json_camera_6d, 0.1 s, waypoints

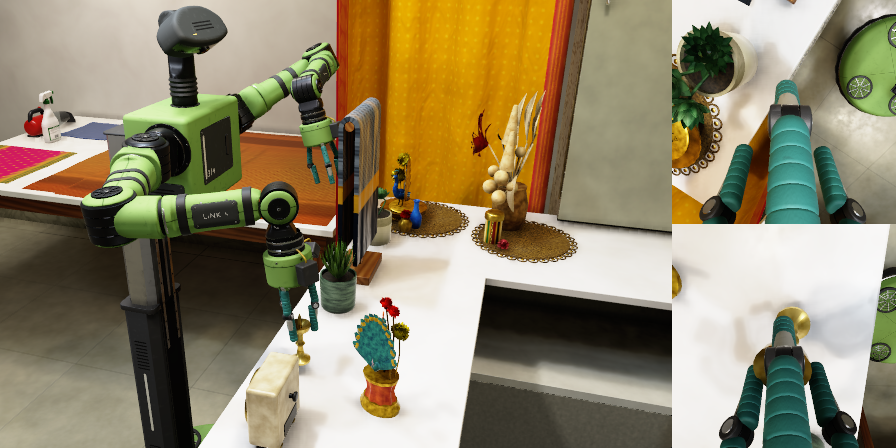R -65 182 1102, 13 94 30, -98 17 -13, 39. L -17 -120 1599, 24 93 27, -74 36 -57, 56. Camera 694, 0 -92 -39
{"right": {"position": [-0.065, 0.182, 1.102], "rotation": [0.173, 0.279, -0.945, -0.977, 0.174, -0.127], "gripper": 0.039}, "left": {"position": [-0.017, -0.120, 1.599], "rotation": [0.629, 0.057, -0.776, -0.738, 0.358, -0.572], "gripper": 0.056}}

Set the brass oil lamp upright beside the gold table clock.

{"right": {"position": [-0.059, 0.209, 1.090], "rotation": [0.171, 0.273, -0.947, -0.976, 0.176, -0.126], "gripper": 0.020}, "left": {"position": [-0.018, -0.120, 1.598], "rotation": [0.632, 0.064, -0.772, -0.737, 0.356, -0.574], "gripper": 0.056}}
